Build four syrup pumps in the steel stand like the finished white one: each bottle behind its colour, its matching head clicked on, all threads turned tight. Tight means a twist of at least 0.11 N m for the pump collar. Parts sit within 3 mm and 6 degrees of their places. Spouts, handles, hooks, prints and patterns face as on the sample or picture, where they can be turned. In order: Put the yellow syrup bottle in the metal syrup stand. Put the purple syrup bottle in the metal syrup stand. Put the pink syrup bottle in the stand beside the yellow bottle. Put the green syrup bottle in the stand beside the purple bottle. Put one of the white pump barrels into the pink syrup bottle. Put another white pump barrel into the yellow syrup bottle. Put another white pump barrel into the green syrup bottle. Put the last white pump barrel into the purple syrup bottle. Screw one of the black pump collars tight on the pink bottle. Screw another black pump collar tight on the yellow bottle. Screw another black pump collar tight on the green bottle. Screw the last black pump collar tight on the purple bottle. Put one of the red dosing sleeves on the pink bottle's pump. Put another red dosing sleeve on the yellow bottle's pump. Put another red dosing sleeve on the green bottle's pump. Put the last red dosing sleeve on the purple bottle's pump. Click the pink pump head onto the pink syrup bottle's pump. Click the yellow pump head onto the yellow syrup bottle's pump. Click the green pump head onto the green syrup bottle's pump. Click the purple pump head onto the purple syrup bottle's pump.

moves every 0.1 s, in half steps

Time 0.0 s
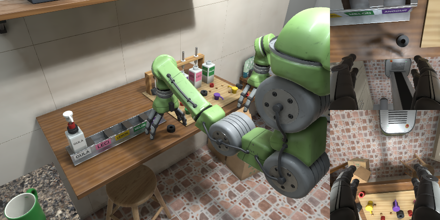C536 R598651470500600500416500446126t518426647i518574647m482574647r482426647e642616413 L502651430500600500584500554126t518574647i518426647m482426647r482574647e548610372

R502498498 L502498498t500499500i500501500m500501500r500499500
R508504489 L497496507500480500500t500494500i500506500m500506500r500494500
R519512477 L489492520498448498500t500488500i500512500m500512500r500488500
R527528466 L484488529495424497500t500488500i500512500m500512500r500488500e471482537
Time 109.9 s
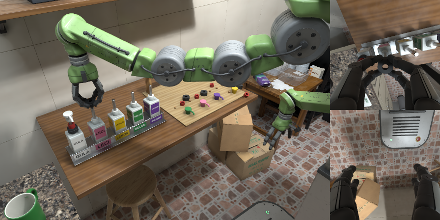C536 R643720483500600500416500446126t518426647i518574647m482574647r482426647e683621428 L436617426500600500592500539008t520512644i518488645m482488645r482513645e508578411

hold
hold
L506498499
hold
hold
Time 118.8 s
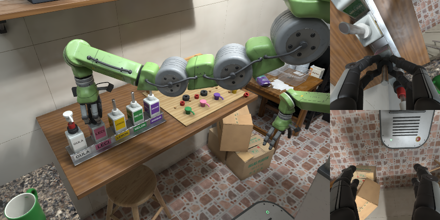C536 R643720483500600500416500446126t518426647i518574647m482574647r482426647e683622428 L435636426500600500512500401017t518517645i518484644m482484644r482516645e510586411

Lt500505502i500495502m500495503r500504502
Lt500497499i500507498m500506499r500493498
Lt500485494i500523491m500522491r500477491
Lt500477490i500531485m500531484r500469484
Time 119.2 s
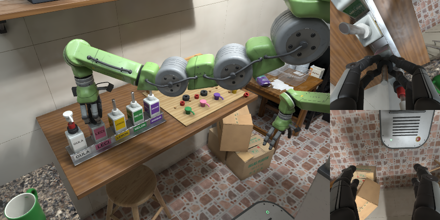C536 R643720483500600500416500446126t518426647i518574647m482574647r482426647e683622428 L435636426500600500512500401014t518516645i518485645m482486645r482514645e510586411

Lt500482492m500525487
Lr500473486
L504496497500504500500m500522489r500474487
L504496497500520500500
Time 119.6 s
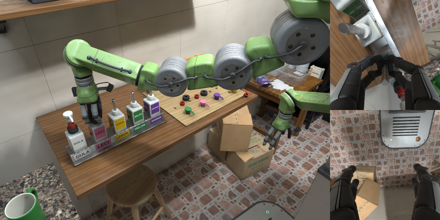C536 R643720483500600500416500446126t518426647i518574647m482574647r482426647e683622428 L435636426500600500511500401011t519514644i518486644m482489644r482512644e510586411

L502496500500544500500r500475487
L502498500500574500500
L504498499500596500500
L504498499500608500500
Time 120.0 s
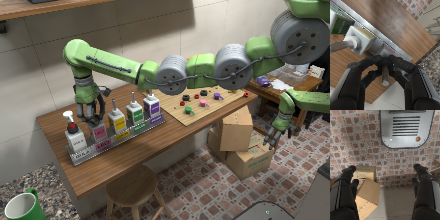C536 R643720483500600500416500446126t518426647i518574647m482574647r482426647e683622428 L435636426500600499472500404011t519514644i518486644m482489644r482512644e510585411

L504496499502610502500
L504496499502610502500
L504498499500610500500
L502498500500610500500
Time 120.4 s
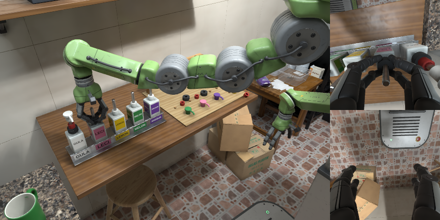C536 R643720483500600500416500446126t518426647i518574647m482574647r482426647e683622428 L435636426500600500412500453011t519514644i518486644m482489644r482512644e510584410

L502498500500608500500
L504498499500608502500
L504498499500610502500
L504498499500610500500
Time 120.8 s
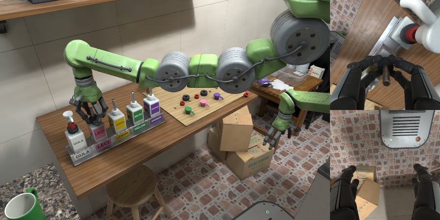C536 R643720483500600500416500446126t518426647i518574647m482574647r482426647e683622428 L435636426500600499408500540011t520514644i518486644m482490644r482512644e511582410

L504496499500610500500i501527486m501520490r501475487
L504496499502608500500
L504498499502608500500
L502498500500610500500
